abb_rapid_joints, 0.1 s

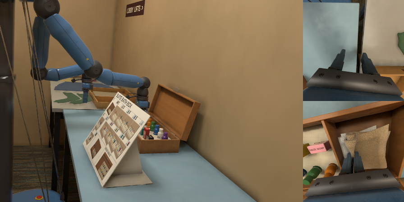R joints -12 36 49 0 -85 12, 622 -104 875, 0 0 -100, 1 100 0, 10. L joints 18 -10 114 0 -104 -29, 356 306 892, 0 0 -100, 18 98 0, 50. Torso joints 775. Base. Camera 65 -1679 1344, 36 91 -20, 93 -34 11
T_ROB_R: MoveAbsJ [-11.7,35.6,49.0,0.0,-84.6,12.4], vmax, fine, tool0;
T_ROB_R: g_MoveTo 10.3;
T_ROB_L: MoveAbsJ [18.1,-9.9,113.8,0.0,-104.1,-28.6], vmax, fine, tool0;
T_ROB_L: g_MoveTo 50.1;
Set_torso [775.1];
Set_base [0.0,0.0,0.0];

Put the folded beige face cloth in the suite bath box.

T_ROB_R: MoveAbsJ [-11.6,35.6,48.9,0.0,-84.6,12.3], vmax, fine, tool0;
T_ROB_R: g_MoveTo 31.3;
Set_base [-0.1,-0.1,0.0];
